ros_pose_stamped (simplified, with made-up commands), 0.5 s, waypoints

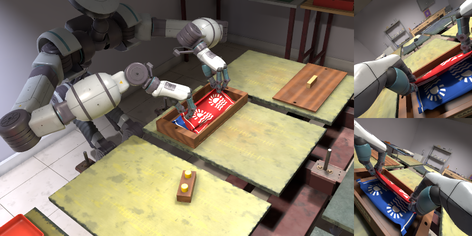R 747 -103 82, 17 24 -96, 91 33 24, 0, tips 22 46 154, 30 64 155, 6 59 154. L 747 109 82, 22 0 -98, -98 1 -22, 0, tips 22 -48 154, 31 -65 156, 6 -61 155. Base. Camera 1456 -949 863, -54 60 -59, 77 63 -7
right_pose: {position: {x: 0.7474, y: -0.1033, z: 0.0824}, orientation: {x: -0.559, y: -0.816, z: -0.148, w: 0.000}}
right_gripper: {position: 0.0000}
right_thumb: {thumb_x: 0.0221, thumb_y: 0.0459, thumb_z: 0.1538}
right_index: {index_x: 0.0296, index_y: 0.0639, index_z: 0.1551}
right_middle: {middle_x: 0.0063, middle_y: 0.0592, middle_z: 0.1536}
left_pose: {position: {x: 0.7470, y: 0.1092, z: 0.0821}, orientation: {x: -0.698, y: 0.708, z: -0.077, w: 0.076}}
left_gripper: {position: 0.0000}
left_thumb: {thumb_x: 0.0220, thumb_y: -0.0484, thumb_z: 0.1542}
left_index: {index_x: 0.0308, index_y: -0.0646, index_z: 0.1555}
left_middle: {middle_x: 0.0064, middle_y: -0.0611, middle_z: 0.1546}
base: {forward: 0.0000, left: 0.0000, turn_left: 0.000}

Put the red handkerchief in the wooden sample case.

right_pose: {position: {x: 0.7193, y: -0.1030, z: 0.0489}, orientation: {x: -0.557, y: -0.816, z: -0.153, w: -0.007}}
right_thumb: {thumb_x: 0.0230, thumb_y: 0.0624, thumb_z: 0.1482}
right_index: {index_x: 0.0290, index_y: 0.0519, index_z: 0.1503}
right_middle: {middle_x: 0.0066, middle_y: 0.0559, middle_z: 0.1518}
left_pose: {position: {x: 0.7192, y: 0.1099, z: 0.0480}, orientation: {x: -0.697, y: 0.708, z: -0.082, w: 0.080}}
left_thumb: {thumb_x: 0.0226, thumb_y: -0.0660, thumb_z: 0.1484}
left_index: {index_x: 0.0291, index_y: -0.0520, index_z: 0.1508}
left_middle: {middle_x: 0.0062, middle_y: -0.0560, middle_z: 0.1524}
base: {forward: 0.0000, left: 0.0001, turn_left: 0.000}
